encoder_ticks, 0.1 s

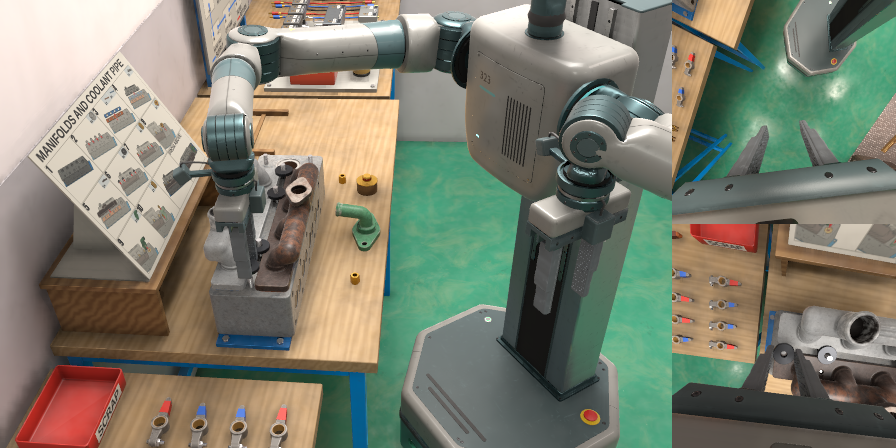R joints 96 16 -91 82 -84 91 101, 661 -36 167, 0 -1 -100, -57 -82 1, 38. L joints 140 79 -110 134 -63 105 -34, 354 404 288, 0 0 -100, -100 2 0, 58. Torso joints 618. Base. Camera 955 901 970, -36 -71 -60, -88 48 -4
3143,2234,1009,2980,1087,3088,3192,38,3638,2952,802,3574,1331,3238,1658,58,618,0,0,2048

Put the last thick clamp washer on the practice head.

3137,2233,1006,2981,1082,3083,3193,0,3638,2952,802,3574,1331,3238,1658,58,618,0,0,2048
